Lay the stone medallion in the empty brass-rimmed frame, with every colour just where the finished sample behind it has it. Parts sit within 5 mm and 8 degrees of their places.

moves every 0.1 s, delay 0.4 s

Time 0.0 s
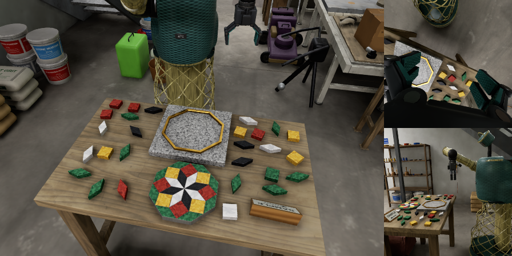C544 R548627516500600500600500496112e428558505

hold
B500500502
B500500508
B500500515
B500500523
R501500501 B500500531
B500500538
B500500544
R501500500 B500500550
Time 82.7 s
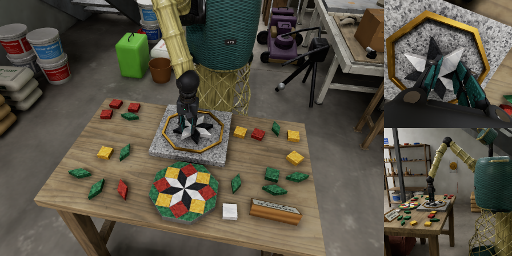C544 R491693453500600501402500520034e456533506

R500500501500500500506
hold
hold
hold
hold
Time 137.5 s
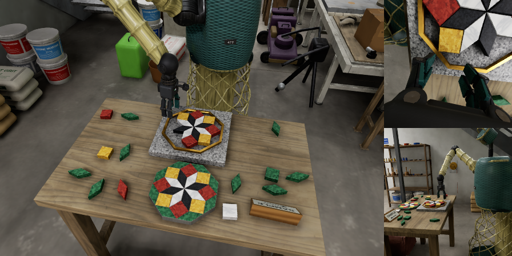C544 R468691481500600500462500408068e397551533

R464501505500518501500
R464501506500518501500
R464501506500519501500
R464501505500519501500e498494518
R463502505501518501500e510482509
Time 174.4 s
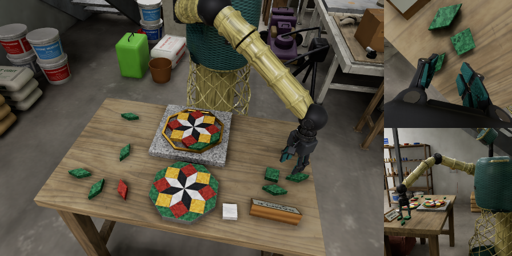C544 R592694405500600501455499589053e513581476

R499499499
hold
hold
hold
hold
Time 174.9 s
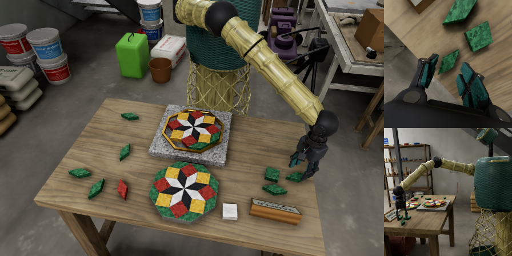C544 R599696401500600500456500590053e519587475

hold
R500504500
R500509499500499500500
R500513499
R500514499
R500512500
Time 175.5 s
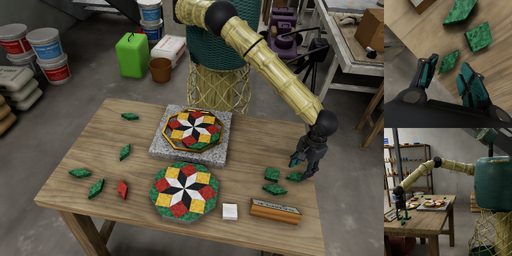C544 R599696401500600500456500590053e519587475

R500509501
R500505500
R500502500
hold
R500500500500500500471
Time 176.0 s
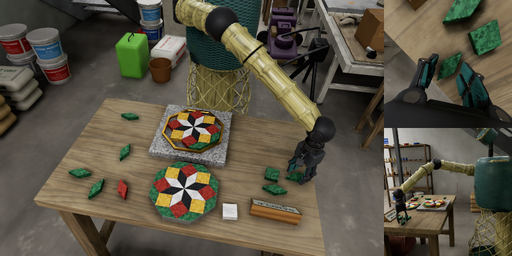C544 R598703401500600500455500589053e520591474

hold
hold
hold
hold
hold
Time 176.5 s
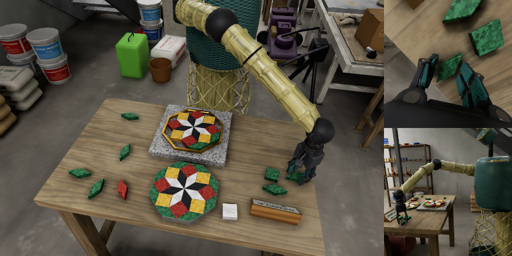C544 R598704401500600500455500589047e520592474

R500490501
R499480502500499500500
R491471508500496500500
R482470517500492500500
R474475523501487500500
R470483527501483500500
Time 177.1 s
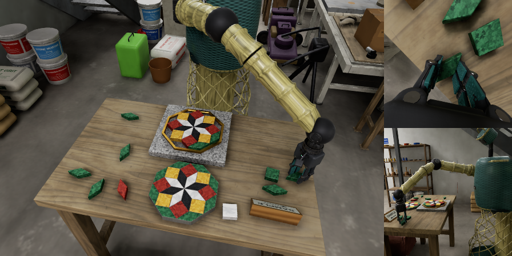C544 R598703401500600500455500589034e520591474

R470489527501482500500e465473505
R472492526501482500500e468478505
R474495525501482500500e470483505
R475496523501482500500
R475496522501482500500
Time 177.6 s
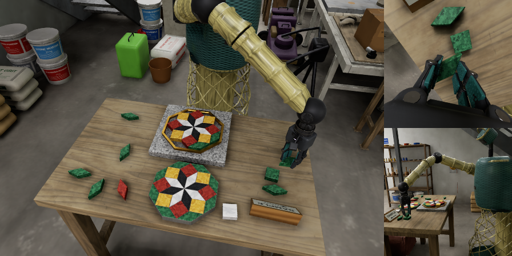C544 R588690410500600499439501579034e506575477

R476497521501482500500
R477498521501482501500
R478498520501483501500
R479498520501483500500
R478499521501482500500
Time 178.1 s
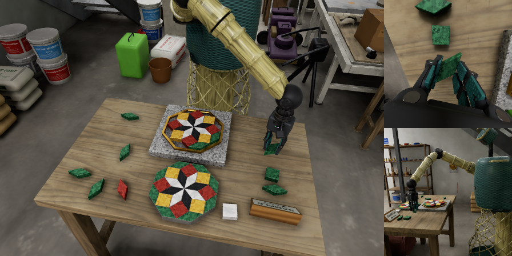C544 R574687423501600500416501554034e489564480

R477499521500482500500
R478499520500482500500
R479499521501482500500
R478500521501483501500
R476500521500483501500
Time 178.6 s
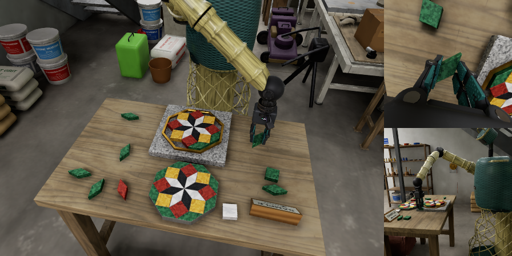C544 R561686434500600500402500522034e474561482

R476500522501482500500
R476500523501482500500
R475501523500483500500
R474502524500483500500
R473502525501483500500
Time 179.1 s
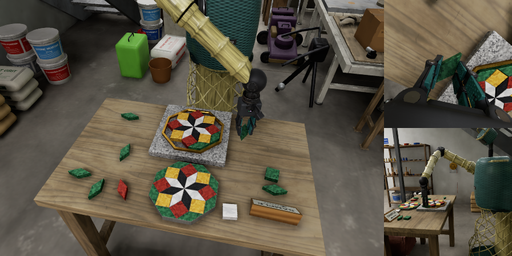C544 R548686446500600500401500488034e459559486

R475502524501486501500
R478502521501489501500
R484502516501492501500
R489502511500495500500
R494501505500497500500
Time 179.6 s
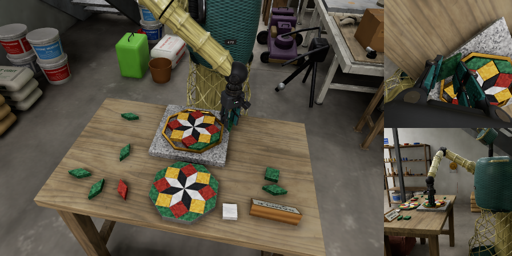C544 R534687459500600500410500456034e442558492

hold
hold
hold
hold
R500503500500501500500
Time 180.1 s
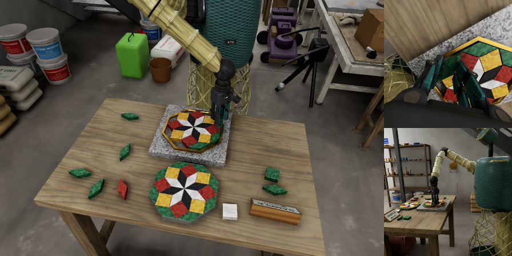C544 R525688466500600500418500443034e434558496

R501506500500502500500
R501508500
R500509500
R499508500
R498506500
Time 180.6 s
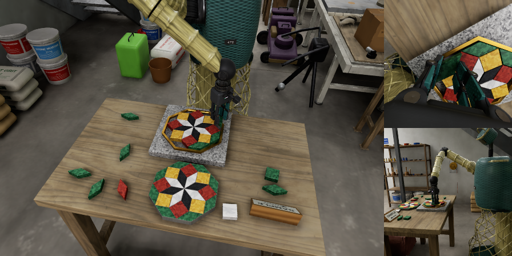C544 R525689466500600500417500444034e434559495

R499505500
R500505500
R500503500
R500502500500500500510
R500500501500500500506
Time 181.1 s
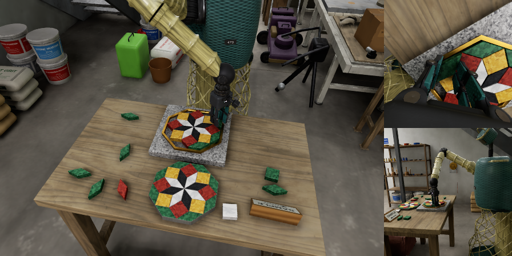C544 R525693466500600501417500445034e435561494

hold
hold
hold
hold
R501496500
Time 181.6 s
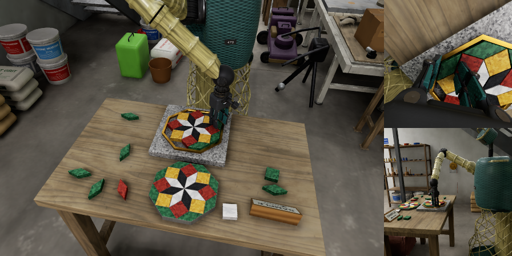C544 R525695466500600500417500445045e436561493

R501492500
R500491500
R500492500
hold
hold
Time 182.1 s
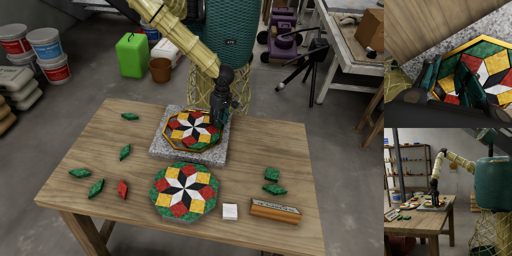C544 R525694466500600500417500445040e435561493

hold
hold
Re504497500
Re514485502
Re523476505
Re527473506
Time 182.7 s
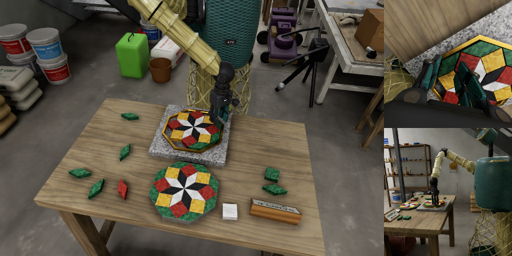C544 R525691466500600500417500445040e435560495

Re529475506
Re530475507
Re531476508
Re531478507
Re525483506
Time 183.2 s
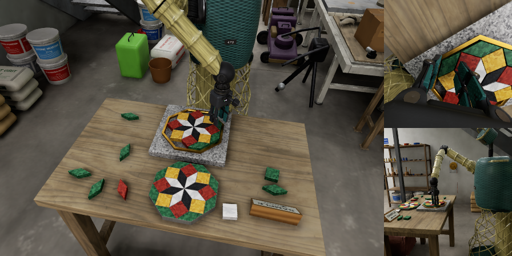C544 R525691466500600500417500445040e443551496

R500499500
hold
hold
hold
hold
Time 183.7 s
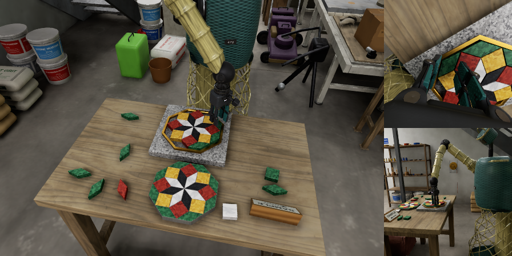C544 R525691466500600500417500445040e459539500

R493494502
R484490504500499500500
R471490507500498500500
R459493509500496500513e465494519
R452496510500495500500
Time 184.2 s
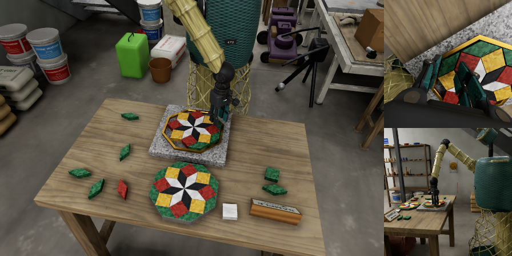C544 R525691466500600500417500445040e459539500

R449498511500495500500
R448499512500494501500
R447500512500493501500
R448501511500493501500
R448502511501493501500e457507530
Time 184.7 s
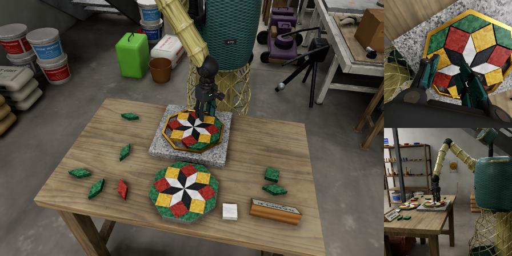C544 R507687470500600500420500440054e442536509

R448502511501493501500e458508532
R447502511500493501500e459510535
R448503512500493501500e461511536
R448504512500493501500e464512537
R447505511500493501500e467512537
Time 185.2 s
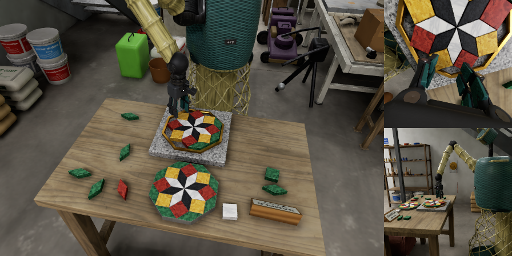C544 R478687476500600500428500431053e416539525

R448506511501493501500
R449507511501494501500
R450508510500495501500
R457509509500496502500e491502521
R466509507500497502500e507488504
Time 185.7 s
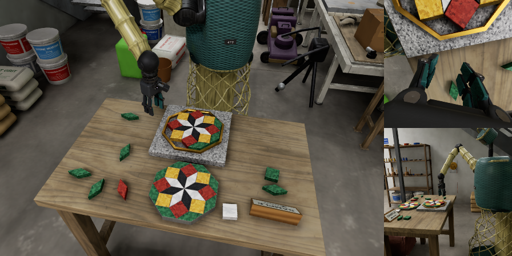C544 R449690482501600500438500422053e393547546

R476507504e516481493
R485504503500499501500e517483490
R493502502e511490492
Re505496496
hold
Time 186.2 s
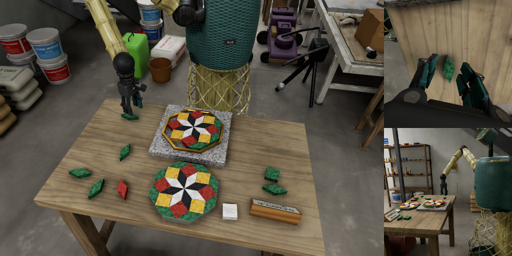C544 R424695487501600500446500416053e384550560

hold
hold
hold
hold
hold
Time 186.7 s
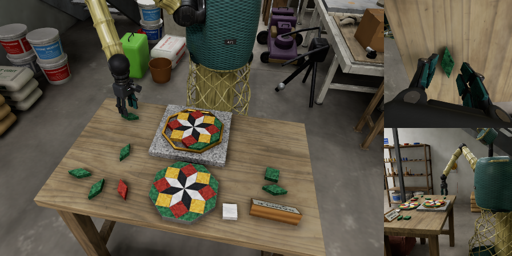C544 R420696488500600500446500416053e389546557

R501504501500501500500
R501509502500502500500
R500512502
R500513501500501500500
R500512500
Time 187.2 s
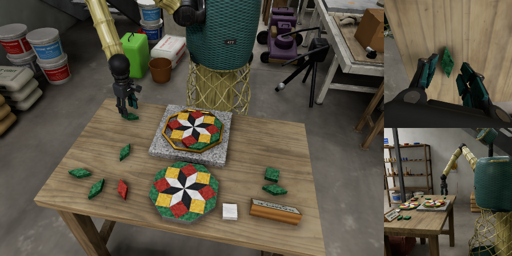C544 R420696488500600500446500416053e389545557

R500509500
R501505500
hold
hold
R500499500500500500471
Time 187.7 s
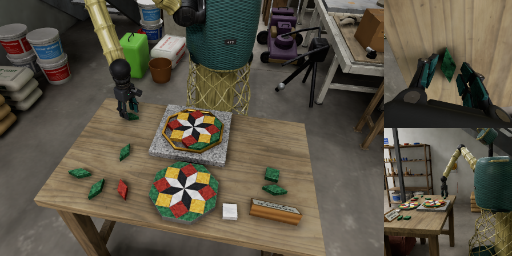C544 R420703488500600500444500417053e388548553

R500500500
hold
hold
hold
hold
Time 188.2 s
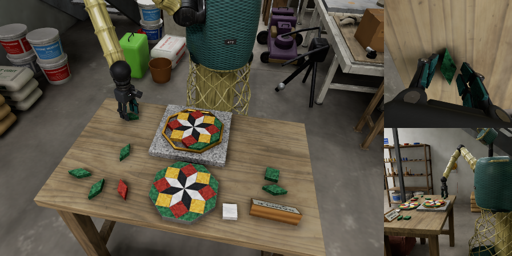C544 R420704488500600500444500417050e388549552

R505491500
R511481500500501501500
R524475499500502501500
R537475499500503500500
R546479498500505500500
R550484497501505500500e529481479
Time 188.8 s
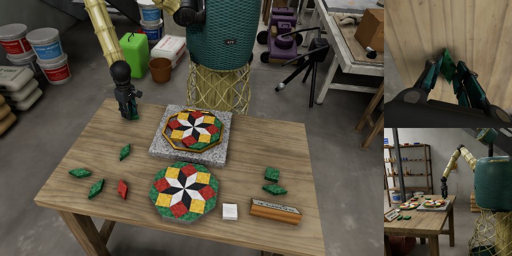C544 R420703488500600500444500417034e388548552

R552488497501506499500e532482474
R554490498500507499500e533484474
R555491498499507499500e536485473
R555494498499508499500e540487472
R555495497500508499500e543488472
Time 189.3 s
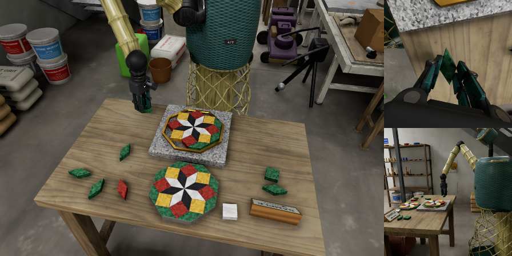C544 R441691487499600500439499421034e401537547

R555497497500507499500
R554497497500507499500
R554498497500507499500
R554500497500507499500e549494477
R552501497500506499500
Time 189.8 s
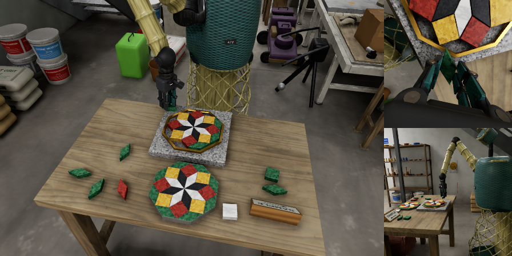C544 R470687486499600500428499431034e424528531

R546501497500505499500
R537502498499504499500
R526502498
R518501498500501499500
R509501499
